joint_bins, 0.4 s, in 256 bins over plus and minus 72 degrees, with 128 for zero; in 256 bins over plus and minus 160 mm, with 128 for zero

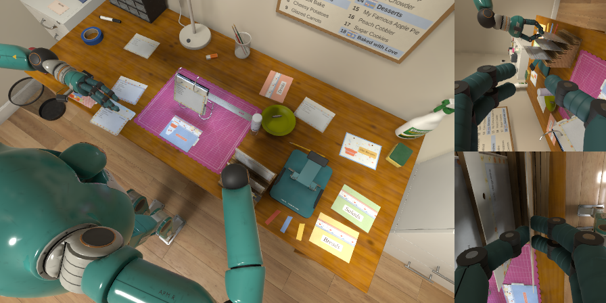R joints 38 96 -40 122 -94 72 43, 364 -397 172, 13 -1 -99, -99 5 -13, 0, tips 0 -7 145, 12 7 146, -12 7 146. L joints 54 82 -46 134 -37 27 127, 332 57 354, 6 -96 -28, -11 28 -95, 30, tips 0 24 146, 12 -23 147, -12 -23 147. Torso joints 485. Base. Camera 218 -458 948, 28 20 -94, 55 -83 -1

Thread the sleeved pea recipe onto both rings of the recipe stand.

150 119 133 112 153 164 127 0 128 128 128 128 128 128 128 128 128 128 128 128 128 128 128 128 60 128 128 128 128 128 128 128 128 128 128 128 128 128
